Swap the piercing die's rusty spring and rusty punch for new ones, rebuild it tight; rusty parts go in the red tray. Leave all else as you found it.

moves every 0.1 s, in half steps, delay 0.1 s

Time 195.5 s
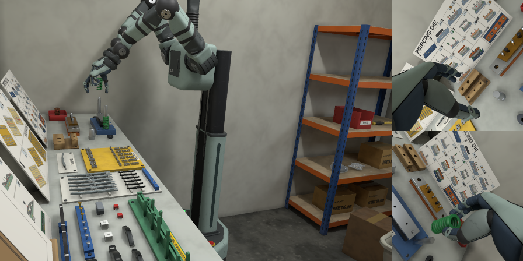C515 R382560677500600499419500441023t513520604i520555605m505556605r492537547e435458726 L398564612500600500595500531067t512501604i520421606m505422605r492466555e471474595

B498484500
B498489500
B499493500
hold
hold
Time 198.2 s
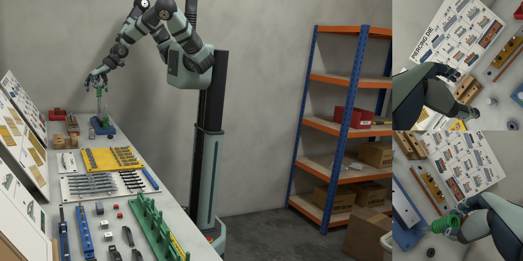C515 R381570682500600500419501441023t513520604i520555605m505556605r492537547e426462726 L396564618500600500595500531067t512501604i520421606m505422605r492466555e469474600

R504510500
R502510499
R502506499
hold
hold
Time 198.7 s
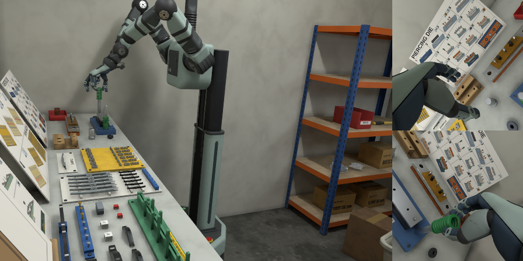C515 R381573681500600500419501441023t513520604i520555605m505556605r492537547e424464725 L396564618500600500595500531067t512501604i520421606m505422605r492466555e469474600

R503502501
R503522501
R503544501
R500558500
R500564500
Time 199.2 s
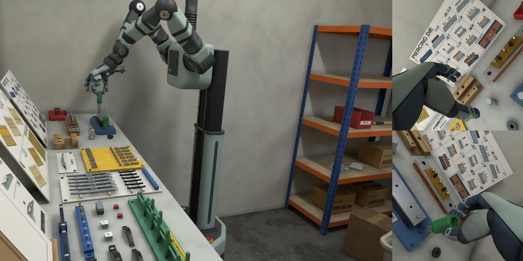C515 R381582682501600501419501441023t513520605i520555605m505556605r492537547e418469721 L396564618500600500595500531067t512501604i520421606m505422605r492466555e469474600

R503564501t501509498i500496499
R503562501
R503552501
R503538501
R503520501
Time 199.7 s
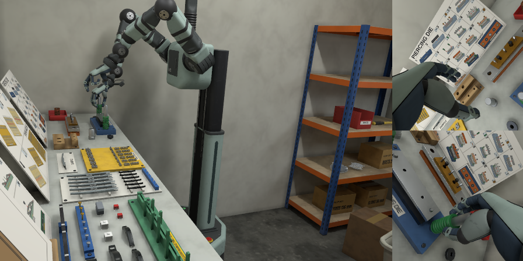C515 R381596682501600501419501441023t513520604i520555606m505556605r492537547e410480717 L396564618500600500595500531067t512501604i520421606m505422605r492466555e470474600

hold
hold
hold
R503500501
R502506499
R502510499
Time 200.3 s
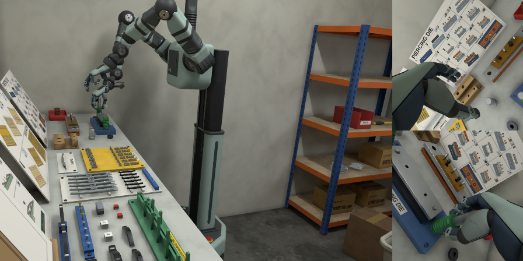C515 R381598682500600501419501441023t513520604i520555606m505556605r492537547e408482716 L396564618500600500595500531067t512501604i520421606m505422605r492466555e470474600

R503508501
R503508501
R503498501
hold
hold
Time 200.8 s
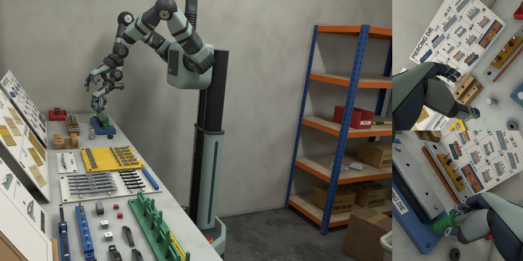C515 R381600681500600500419501441023t513520604i521555605m505556605r492537547e408484716 L396564618500600500595500531067t512501604i520421606m505422605r492466555e469474600

hold
hold
R503496501
R503498501t501505499i499497499m500498499 L496506501
Rt500501500i500499500m500499500 L484526502
R501500502t500499500i500501500m500501500 L468548501
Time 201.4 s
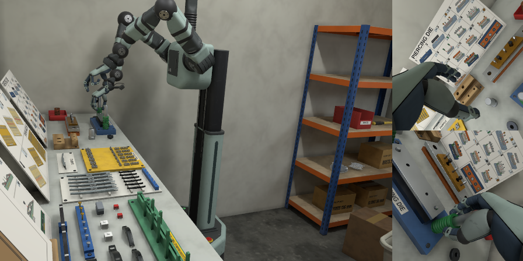C515 R381600682500600501419501441023t513520604i520555606m505556605r492537547e408484716 L395564618500600500595500531067t512501604i520421606m505422605r492466555e469474600

L456564502
R501492502t500499500i500501500m500501500 L449574502
R503474501t500499500i500501500m500502500 L449576502
R503454501t500496500i500504500m500505500 L450576504
R500432500t500492500i500510500m500508500r500499504 L452574503
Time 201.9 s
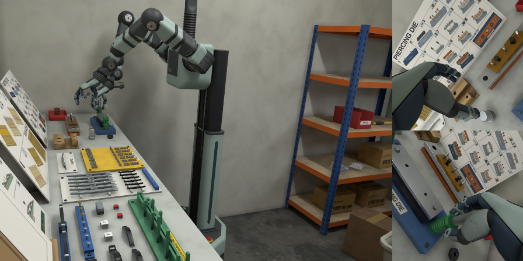C515 R381598682500600501419501441027t513518605i521556606m505558606r492537547e409482717 L383582619500600501595499531067t512501604i520421606m505422605r492466555e455487604

R490420495t500490500i499512500m500510500r500497505 L454570503
R472416487500502500500t500489500i499513500m500511500r500498505 L458564501
R453438477500504500500t500489500i499511500m500511500r500499504 L464552501
R432482468500506500500t500490500i500510500m500511500r500500504 L475538501
R420522464500508500500t500494500 L485524499
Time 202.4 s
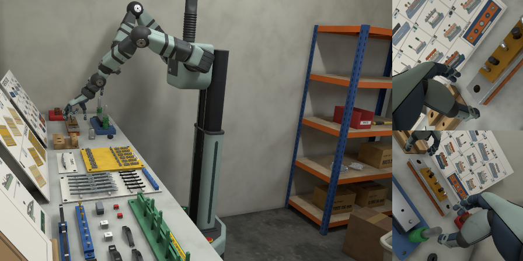C515 R375579679500600500418500443055t513505605i520572606m505572606r492534552e418470721 L371600620500600501595500531067t512501604i520421606m505422605r492466555e444504610

R419542463500508500500t500498500 L494510500
R427550466498508501500
R437556471498508501500
R448560477499506503500
R463560482
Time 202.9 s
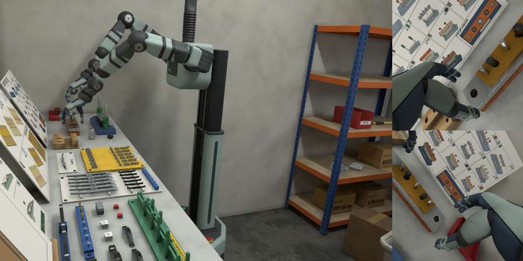C515 R354590670501600500414501449067t513499605i520579606m505579606r492534555e408485712 L368603620500600501595500531067t512501604i520421606m505422605r492466555e443507611

R477554490
R490540495
R499524498
hold
R504500500
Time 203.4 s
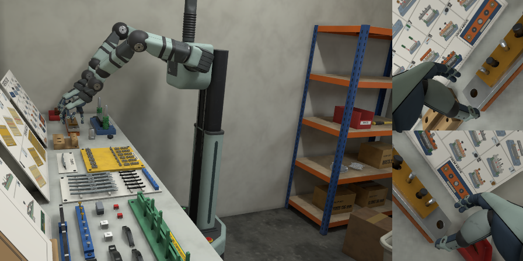C515 R347603667500600500413500450067t513499605i520579606m505579606r492534555e403498708 L369603620500600501595500531067t512501604i520421606m505422605r492466555e443507611

hold
hold
hold
hold
L501500502
R503498501
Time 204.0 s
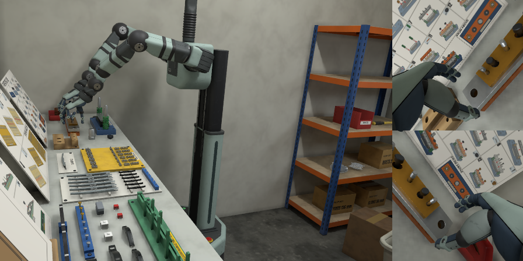C515 R347603667500600500413500450067t513499605i520579606m505579606r492534555e403498708 L369603620500600501595500531067t512501604i520421606m505422605r492466555e443507611

hold
hold
R503510501500502500500 L503510501
R503522501 L504520500497500499500
R501530502 L504528500
R501530502 L502530499
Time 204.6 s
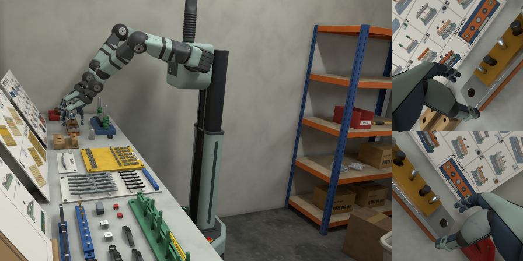C515 R347606667500600500413500451067t513499605i520579606m505579606r492534555e402502708 L369606620501600500595500531067t512501604i520421606m505422605r492466555e441510612

R503526501 L503528501
R504518500 L503518501
R504508500 L504508500
hold
R502498499
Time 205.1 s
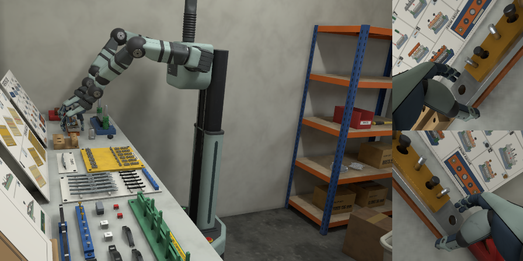C515 R348612667500600500413500451067t513499605i520579606m505579606r492534555e401505707 L369612620501600499595500531067t512501604i520421606m505422605r492466555e441514612

hold
Rt500501500m500499500 Lt500498500i500501500m500501500
Rt500504500i500497500m500496500 Lt500495500i500504500m500505500
Rm500495500 Lt500495500
Rt500504500m500495500 Lt500495500i500504500m500505500
Rt500504500i500497500m500495500 Lt500495500i500504500m500505500
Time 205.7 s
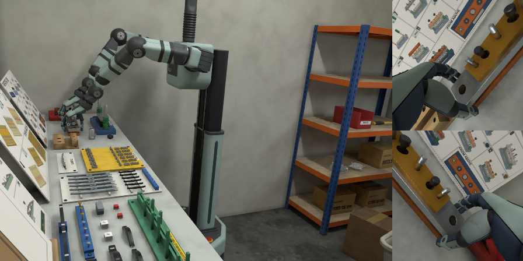C515 R347612667500600500413500451061t513503605i520576606m505575606r492534555e401506707 L369612620501600500595500531059t513496604i520424606m505426605r492466555e441514612

Rt500504500m500495500 Lt500495500i500504500m500505500
Rt500504500i500497500m500495500 Lt500495500i500504500m500505500
Rt500504500i500497500m500495500 Lt500501500i500504500m500505500
Rt500499500m500495500 Lt500501500i500504500m500505500
Ri500497500m500495500 Li500505500m500501500
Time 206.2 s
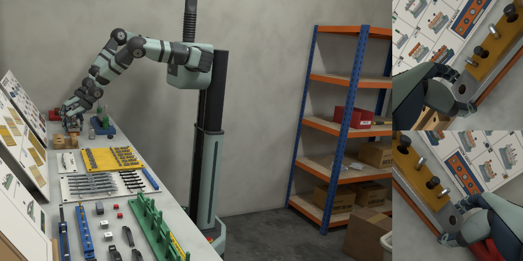C515 R348612667500600500413500451051t513507605i520572606m505568606r492534555e401506707 L369612620501600499595500531049t513493604i520430606m505433606r492466555e441514612

Ri500497500m500494500 Li500505500
Ri500497500m500500499 Lt500499500i499500500m500501499
Ri500496500 Lt501485499i499505499m500508498r500500499
Ri500496500 Lt502472496i499512498m500513496r500500497
R503498501i500495500 Lt502464492i499517497m500517495
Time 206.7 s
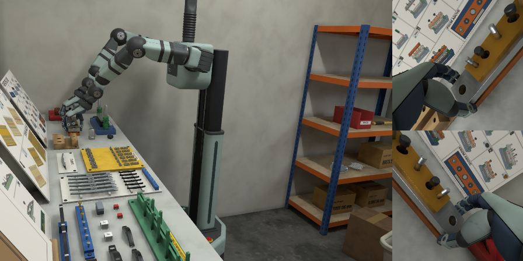C515 R347612667500600500413500451050t513505605i520568606m505566605r492534555e401506707 L369612620501600500595500531046t513492604i520433605m505434605r492466555e441514612

Rt500507500i500497499m500497500 Lt502466492i499517497
Rt501520498i499491498m500491498r500500498 Lt502465490i498519496m499519494r500500498
Rt502532494i499485497m500485496 Lr500500498
R503496501t502534492i498483496m500484495r500500497 L503496501r500500498
R503482501t502535491i498481496m500482495 L502482499
R503466501i498480496r500500498 L502466499r500500498
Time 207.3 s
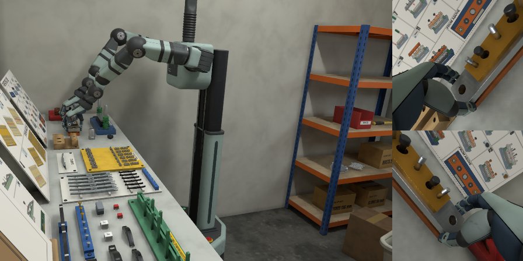C515 R347612667500600500413500451045t513508605i520566605m505565605r492534553e401506707 L369612620501600500595499531044t513491604i519433605m505435605r492466551e441514612

R502450499m499482494r500500498 L502450499
R504440500r500500498 L505436502
R510420505500500500500 L510420505i499518496r500499498e513458491
R516404507r500500498 L516408507501500502500e520448486
R528404511 L528406513e524438491
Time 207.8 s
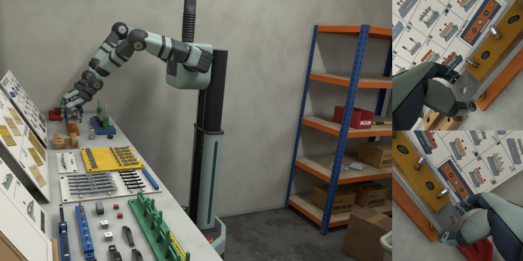C515 R348600668500600500413500451044t514508605i519565605m505564605r492534550e404495709 L369600620501600499595499531044t513491605i519434605m505435605r492466549e443505611

R543414518 L544414520e528436496
R557430525t501535491r500501498 L558430527r500499500e529442497
R567446530 L568446532
R573464534 L573464534
R578478534 L576478537
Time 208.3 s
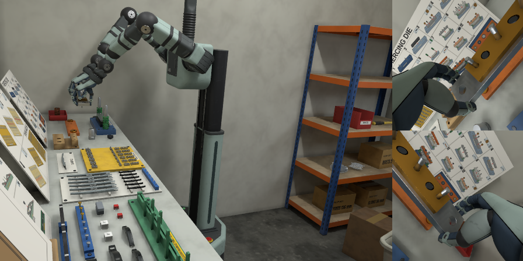C515 R361580674500600500413500451044t513508605i519565605m504564605r492535547e416474717 L382580626500600500595500531044t513491605i519434605m505435605r492465547e453485608

R578488534 L576488535
R572494532 L571494533500498500500
R557496525 L558496527
R541496516 L542496520
R523494508 L523494510
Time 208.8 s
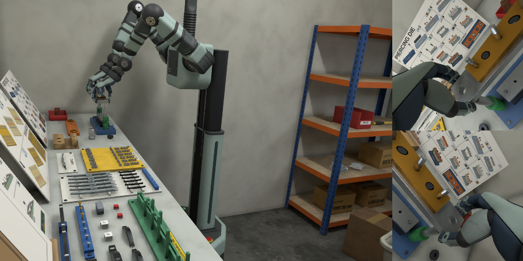C515 R378579682500600500413500451044t513508605i519565605m504564605r492535547e421468720 L400579635500600499595500532044t512491605i519434605m505435605r492464547e456479611

hold
Lt501465490m500518494
hold
hold
hold
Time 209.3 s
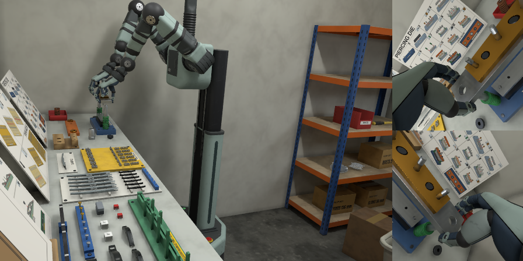C515 R380579682501600500413500451044t513508605i519565605m504564605r492535547e421467720 L401579635500600500595500532044t512491604i519434605m505435605r492464547e457479611

R506492500 L505492502
R506492500 L505492502
hold
hold
L505494502
R504496499 L505498502
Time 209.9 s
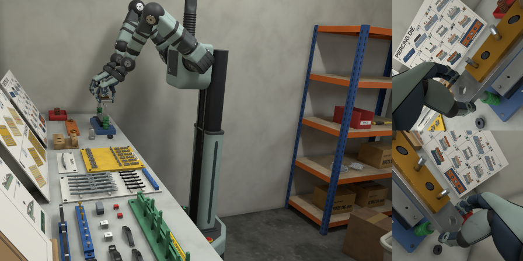C515 R380579682500600500413500451044t513508605i519565605m504564605r492535547e422467720 L401579635500600499595500532044t512491604i519434605m505435605r492464547e457479611

R506500498502498499500 L504502500502500499500
R506504498 L504504500
R504504499 L503506501
R504504500 L503506503
R504504500 L503504503
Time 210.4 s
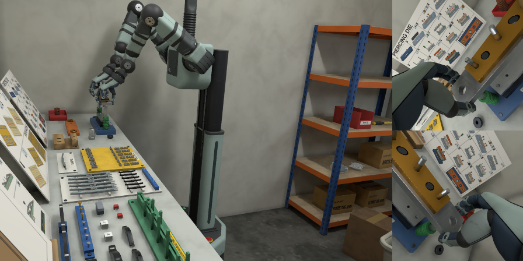C515 R380581682501600501413501450044t513508605i519565605m504564605r492535547e420468719 L401582635501600500595499532044t512491604i519434605m505435605r492464547e456480611

R504504500 L505504502
R504504500 L505504502
R506506500 L505504502
R504506500 L503504501
R504504499 L503504501
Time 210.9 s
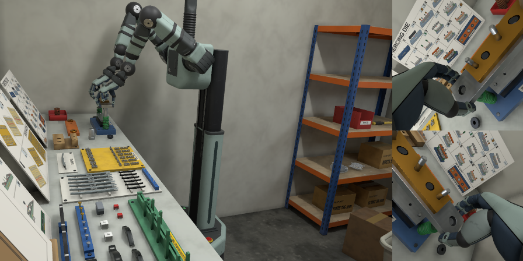C515 R380585682501600501413501450044t513508605i519565605m504564605r492535547e418471718 L402585635501600500595499532044t512491604i519434605m505435605r492464547e454482611

R504504499 L504504500
R504504500 L505504502
R504504500 L505506502
R504504500 L503506501
R504504499 L503504501
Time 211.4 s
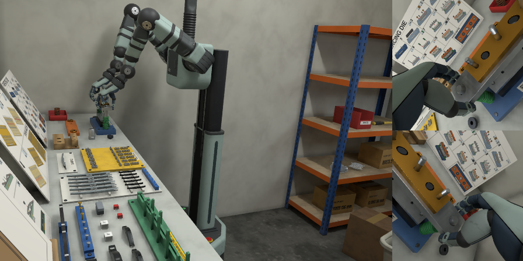C515 R380588682501600501413501450044t513508605i519565605m504564605r492535547e416473716 L402588635501600500595499532044t512491604i519434605m505435605r492464547e452485612

R504504499 L504502500
R504504500 L505504502
R506504500 L505506502
R504504500 L503504501
R504504499 L503504501
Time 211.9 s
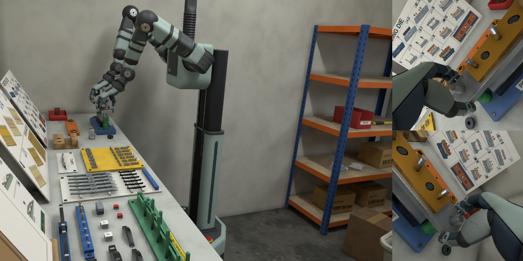C515 R380591682501600501413501450044t513508605i519565605m504564605r492535547e414475715 L402591635501600500595499532044t512491604i519434605m505435605r492464547e451487612

R504504500 L503504501
R504504500 L505504502
R504502500 L505502502
hold
Rt501535491i500482496m500482493r500501500
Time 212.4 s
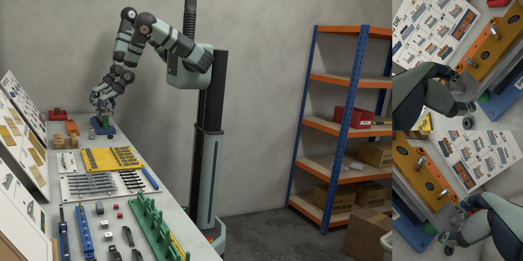C515 R380593682501600501413501450044t513508605i519565605m504564605r492535547e413478715 L402594635501600500595499532044t512491604i519434605m505435605r492464547e449489612

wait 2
R504494499 L503494501
R504500499499500503500 L503498501499502503500
R504504499 L502504499
R504506499 L503506501
R504504499 L503504501e495518493
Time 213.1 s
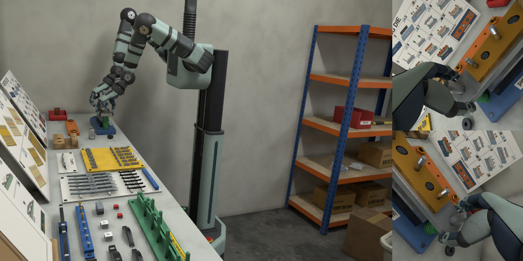C515 R380595682500600500413500451044t513508605i520565606m504564605r492536547e412479713 L401595635500600500595500532044t512491604i519434605m505435605r492464547e448491612

R504504500 L503504501e495516493
R506504500 L504504500
R504492500 L504492500500500500500
L503492501
hold
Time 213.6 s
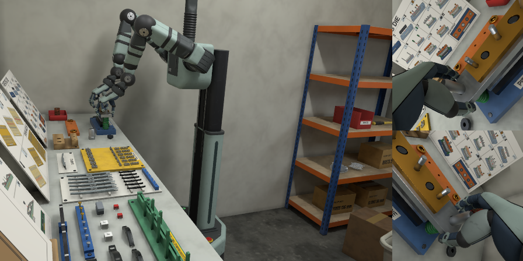C515 R380596682500600500413500451044t513508605i520565606m504564605r492536547e411480713 L402596635500600500595500532044t512491604i519434605m505435605r492464547e448491612

hold
hold
hold
R506500500t500524496i499488498m500488496 L503500501t502476496i500512498m500512497
R506502500t500506500i500497500m500497500 L503502501t500494500i500503500m500503500
Rt500499500i500501500m500501500 Lt500501500i500499500m500499500
